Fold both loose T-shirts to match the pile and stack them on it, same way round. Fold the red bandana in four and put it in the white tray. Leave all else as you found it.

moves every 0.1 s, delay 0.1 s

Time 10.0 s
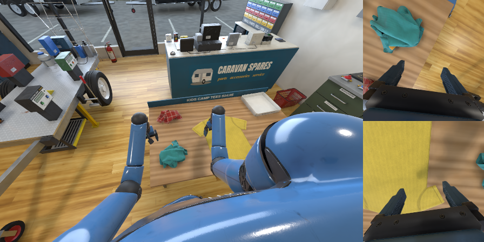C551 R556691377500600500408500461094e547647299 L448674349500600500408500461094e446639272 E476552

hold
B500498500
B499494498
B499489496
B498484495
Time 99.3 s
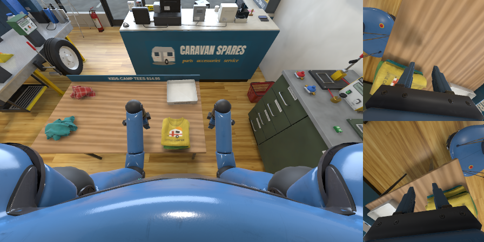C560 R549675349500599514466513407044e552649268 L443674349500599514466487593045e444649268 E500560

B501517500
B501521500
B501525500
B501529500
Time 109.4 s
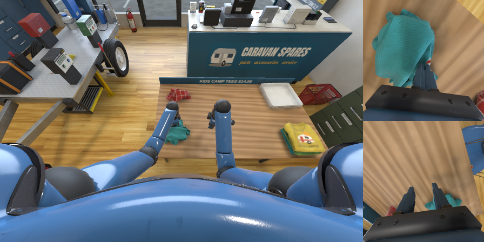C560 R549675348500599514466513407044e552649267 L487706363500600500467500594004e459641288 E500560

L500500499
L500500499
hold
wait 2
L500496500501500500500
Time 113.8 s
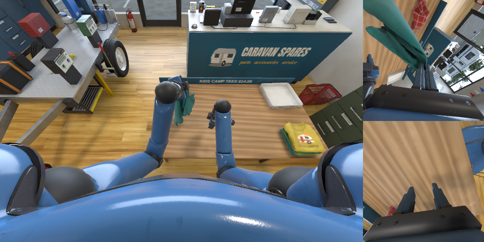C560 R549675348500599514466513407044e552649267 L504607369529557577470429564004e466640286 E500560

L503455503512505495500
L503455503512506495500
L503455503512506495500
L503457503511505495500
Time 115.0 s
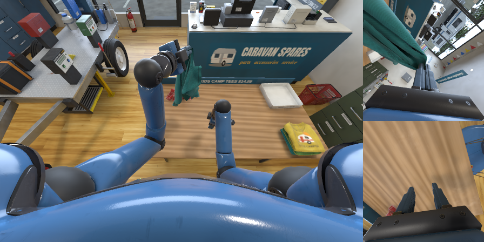C560 R549675348500599514466513407044e552649267 L507566372550521584466415541004e468630302 E500560

hold
hold
hold
hold
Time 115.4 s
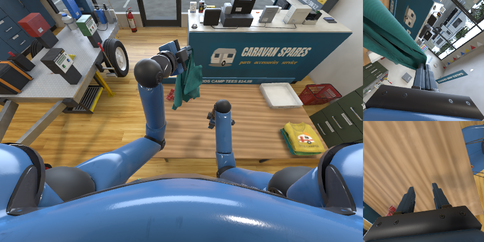C560 R549675348500599514466513407044e552649267 L507566372550521584466415541004e468630302 E500560

hold
hold
hold
hold
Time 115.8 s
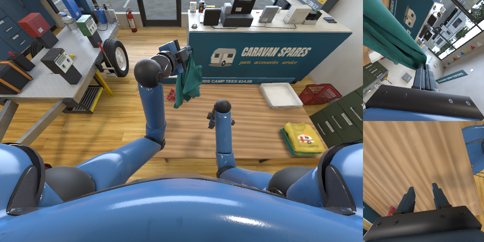C560 R549675348500599514466513407044e552649267 L507566372550521584466415541004e468630302 E500560

hold
hold
hold
hold
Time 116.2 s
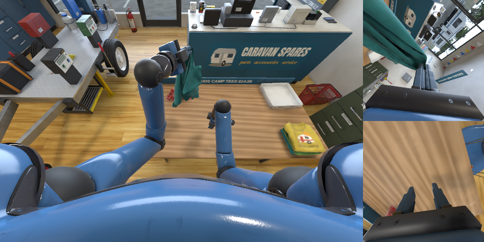C560 R549675348500599514466513407044e552649267 L507566372550521584466415541004e468630302 E500560

hold
hold
R501497500502499500500
R502493499505498501500
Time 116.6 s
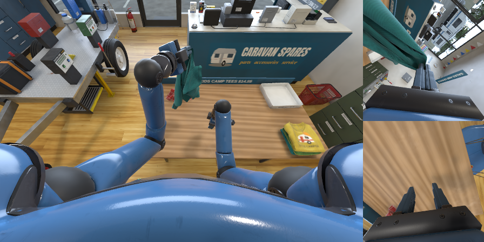C560 R549675348500599514466513407044e552649267 L507566372550521584466415541004e468630302 E500560

R503490499508498501500
R504487499510497501500
R505484499512495502500
R506481499514495503500
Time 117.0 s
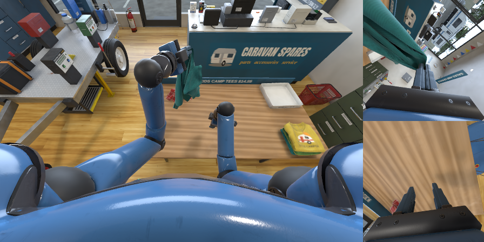C560 R550670348498597524469523408044e553650263 L507566372550521584466415541004e468630302 E500560

R507479499515495503500
R506479500516494502500
R505478500516494502500
R505478500515495502500
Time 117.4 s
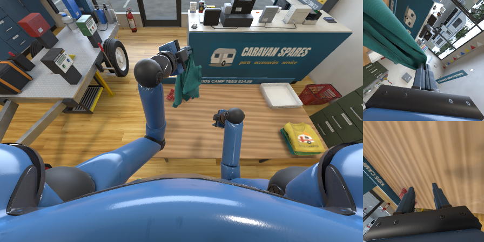C560 R553662348491589545475542413044e553651253 L507566372550521584466415541004e468630302 E500560

R504477501515495502500
R503477501515494503500
R502480502514492503500
R501483502513491503500
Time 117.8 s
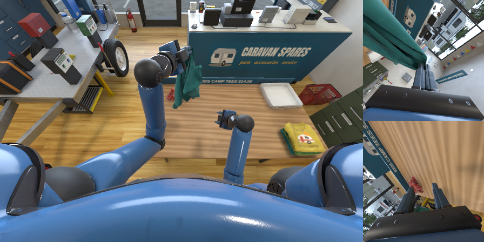C560 R555652348484576563481560422044e552651245 L507566372550521584466415541004e468630302 E500560

R500484502513490504500
R500484501513490504500
R500483502513490504500
R499483502512489504500
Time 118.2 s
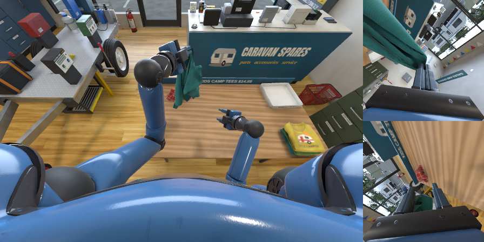C560 R555644349470561573488574433044e550651242 L507566372550521584466415541004e468630302 E500560

R499483502512489504500
R499483502512490504500
R499483501512490504500
R499483501513490504500
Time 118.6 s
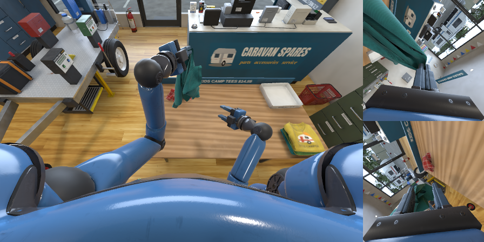C560 R555637350455545577493584447044e550651243 L507566372550521584466415541004e468630302 E500560

R499483501513490504500
R499482501512489503500
R499482501512489503500
R499483501512490504500
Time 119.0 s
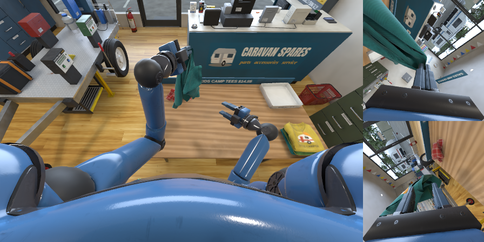C560 R554629350440527575496593463044e552651247 L507566372550521584466415541004e468630302 E500560

R499485501510491504500
R500487501509493503500
R500490500507495502500
R499493500504496501500
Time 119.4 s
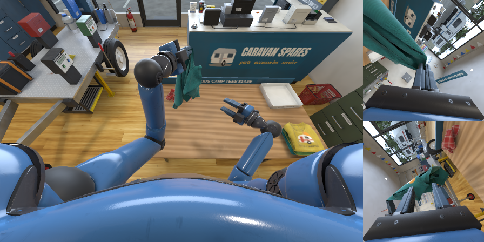C560 R554622351429512570495597478044e554651251 L507566372550521584466415541004e468630302 E500560

hold
R500499499501499500500
hold
R500500500
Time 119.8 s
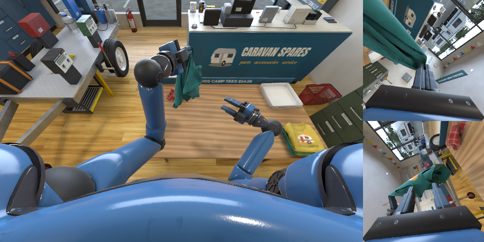C560 R554621351427509567495598481044e556651252 L507566372550521584466415541004e468630302 E500560

hold
R499499500499501501500
R497498500498501503500 L500500501
R494497500497502505500 L500500503500498500500
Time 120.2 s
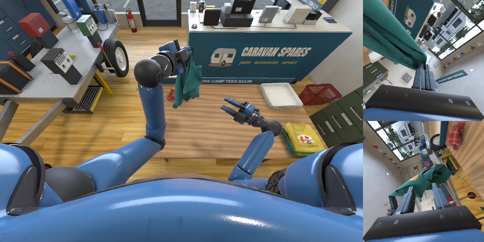C560 R554621351427509568493598481044e555651252 L507566372550521584466415541004e468630302 E500560

R492496500495503506500 L500499504500497500500
R491495501493504508500 L501499505501497500500
R489494501492505511500 L501499506501497500500
R487493501491505512505 L501499507500496500500
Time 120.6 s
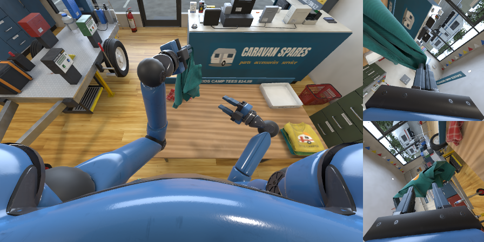C560 R550619352430507571482594473044e554651250 L507566374546521586465415539004e469630302 E500560

R487493501491505512500 L501499507500496500500
R487493502491505512500 L501500507500496500500
R487494502491505512500 L501500507500496500500
R487494502491505512500 L501499507501495500500
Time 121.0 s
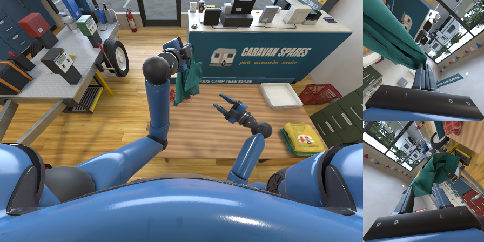C560 R544616352435504575462585463049e551651245 L507566377541521589462415538004e471629302 E500560

R487494501491506512500 L501499506501495500500
R487494502491506512505 L501500506500496500500
R487495502491505512500 L500499506500496500500
R487495502491505512500 L500499506500496500500
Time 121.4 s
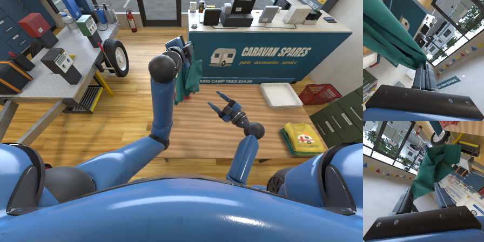C560 R538613354441503580444570456054e550650241 L508566381535521591460415535004e473629302 E500560

R487495503492505513500 L501500506500496500500
R487495503493505514500 L501500506500497500500
R486495503494504514500 L501499506501497500500
R486495503494504513500 L501499505501496500500
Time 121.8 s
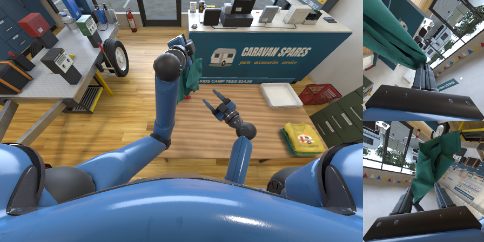C560 R532611355446501584428551453054e550650238 L508566383530521593458415533004e475628302 E500560

R487496504493505513500 L501500505500496500500
R487496504493505514500 L501500505500497500500
R486496504493504514500 L501499505500497499500
R486496504493504513505 L501499505500496500500
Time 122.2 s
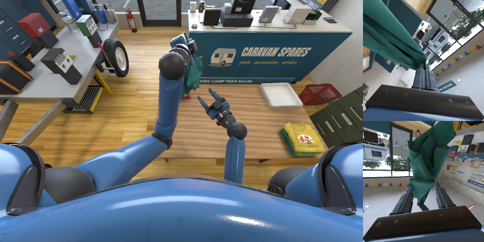C560 R526610357452500588416530455054e552650236 L509566386525521595457415530004e477627302 E500560

R486496504493505513500 L501500506500496500500
R487496504494504513500 L501499505500497500500
R489497503495503511500 L500499504501497500500
R492498502496503509500 L500500503
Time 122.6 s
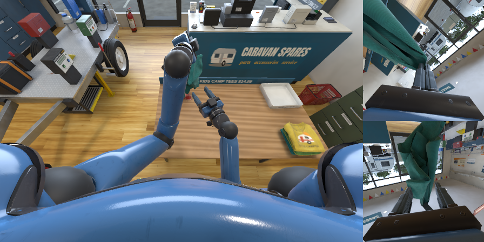C560 R521608359458499591410509458060e554650238 L509566388520521596455415528004e479626303 E500560

R494498502497502506500 L500500501500499500500
R496499501498501504500 L500499500500499500500
hold
L501500500
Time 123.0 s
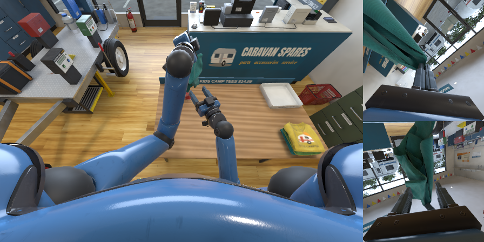C560 R518608360461500592408500461059e555650239 L509566389518520596454415527004e479625303 E500560

hold
hold
hold
hold
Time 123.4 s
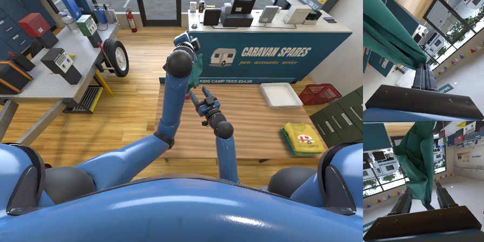C560 R518608360461500592408500461059e555650239 L509566389518520596454415527004e479625303 E500560

hold
hold
hold
hold
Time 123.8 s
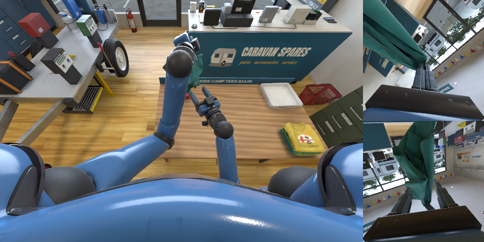C560 R518608360461500592408500461059e555650239 L509566389518520596454415527004e479625303 E500560

hold
hold
hold
hold
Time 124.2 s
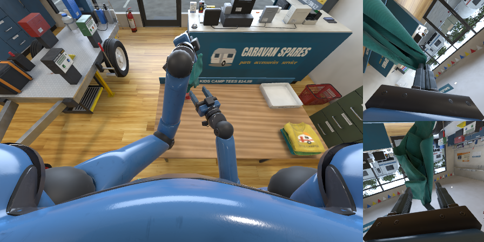C560 R518608360461500592408500461059e555650239 L509566389518520596454415527004e479625302 E500560

hold
hold
hold
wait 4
R499501500500502500500
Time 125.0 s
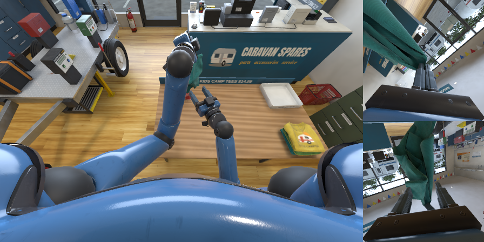C560 R518608360461500592408500461059e555650239 L509566389518520596454415527004e479625303 E500560

R498502500500504500500
R497504500500507500500
R496505500500509500496
R495506500501510500500
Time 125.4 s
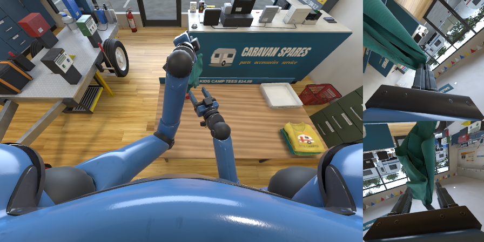C560 R518609360466500594406500466059e556650238 L509566389518520596454415527004e479625303 E500560

R495507501501512500500
R495507502501513500500
R496507502501513500495
R497507502501514500500
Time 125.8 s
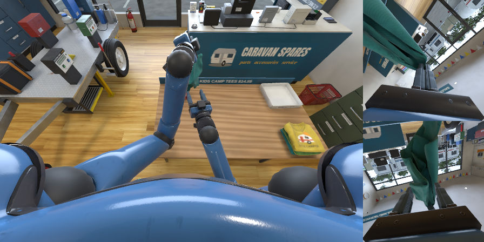C560 R515612360483498599401500483055e557650240 L509566389518520596454415527004e479625303 E500560

R498506503502513500500
R499504504505510498500
R499503504508507495500
R499503504510506494500
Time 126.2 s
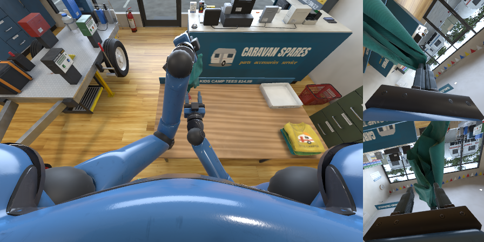C560 R514615362501494600400501501050e556651244 L509566389518520596454415527004e479625302 E500560

R500503505511505493500
R500502505511504493500
R500502505511504493493
R500503506511504493500
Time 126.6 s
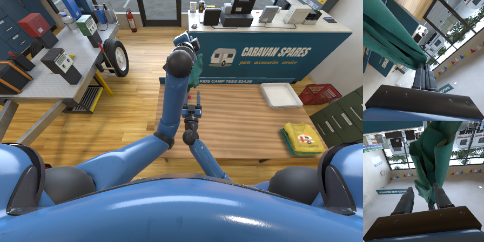C560 R514616364508478597401510510050e556651245 L509566389518520596454415527004e479625303 E500560

R500503506510504494500
R501502506510505494500
R501503506511505493500
R500502505510504494500
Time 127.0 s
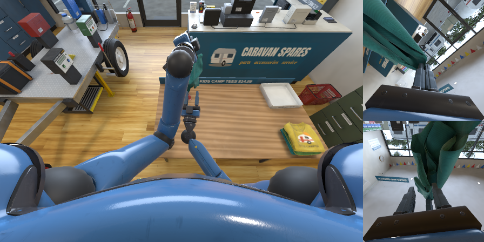C560 R514617367511462592403518519043e553651248 L509566389518520596454415527004e479625303 E500560

R500502504507503495500
R500501503505502497500
R500500502504501498500
hold
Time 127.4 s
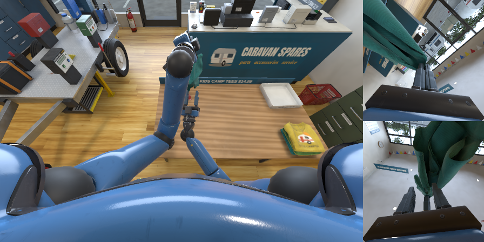C560 R514618369512451586406522526043e551651251 L509566389518520596454415527004e479625302 E500560

R500500500501500499500
hold
hold
R501498502
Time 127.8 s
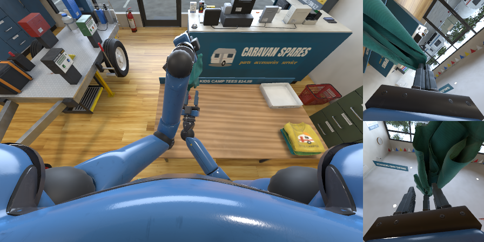C560 R514618369511449585406523527043e551651252 L509566389518520596454415527004e479625303 E500560

R502497504
R502495508
R501493510
R501492511
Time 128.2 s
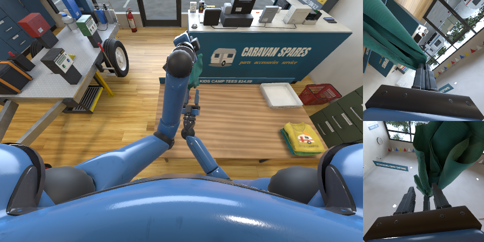C560 R515617372511449585406523527043e550651254 L509566389518520596454415527004e479625303 E500560

R502493511
R502493511
R501493510
R501493510
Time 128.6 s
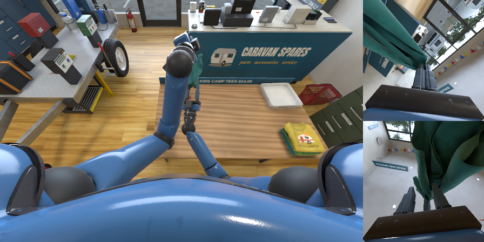C560 R516614376511448585406523527043e548650257 L509566389518520596454415527004e479625302 E500560

R502493510
R502494509
R501496506
R500498503
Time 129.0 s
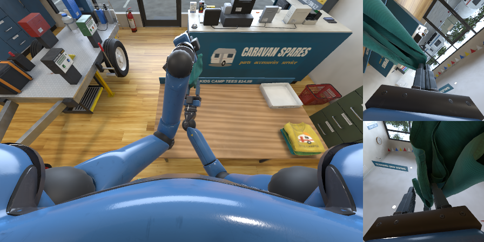C560 R516611380511449585406523527043e547650260 L509566389518520596454415527004e479625303 E500560

hold
hold
hold
hold
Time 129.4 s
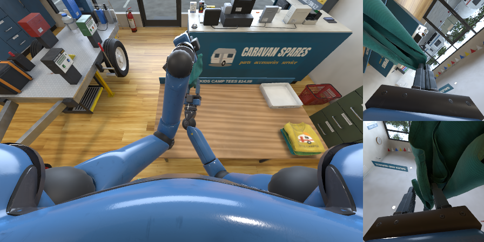C560 R516611381511449585406523527043e547650261 L509566389518520596454415527004e479625303 E500560

R500500499500500501489
R500499500
R500499500
hold
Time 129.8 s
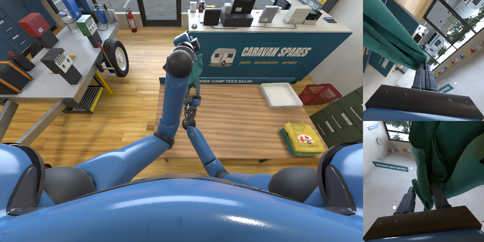C560 R516611381512449585406523527037e546650261 L509566389518520596454415527004e479625303 E500560

R500500500500500500490
hold
hold
R500499500500500500497
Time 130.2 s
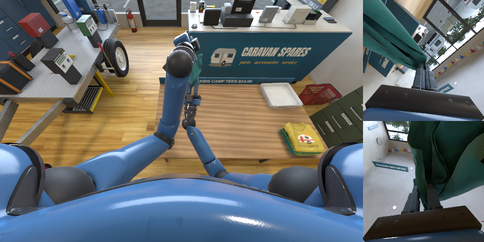C560 R516611381512449585406523527022e546650261 L509566389518520596454415527004e479625303 E500560

hold
hold
R500500499500500500490
R500500500
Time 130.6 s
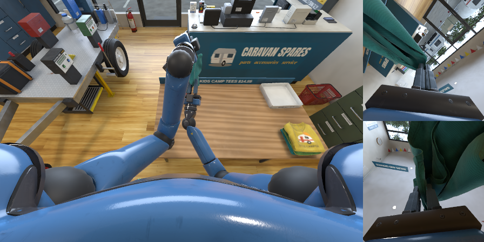C560 R516611382512449585406523527019e546650261 L509566389518520596454415527004e479625303 E500560

hold
hold
R500499500500500500495
R500499500500500500495
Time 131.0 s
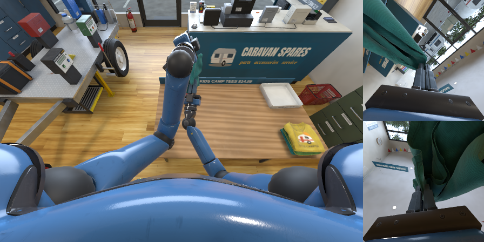C560 R516611382512449585406523527006e546650261 L509566389518520596454415527004e479625303 E500560

hold
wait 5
R500498500498500500500 L498501500500501500500
R501496500496500501500 L495502500499502500500
R501494500494499501500 L493503499499504500500
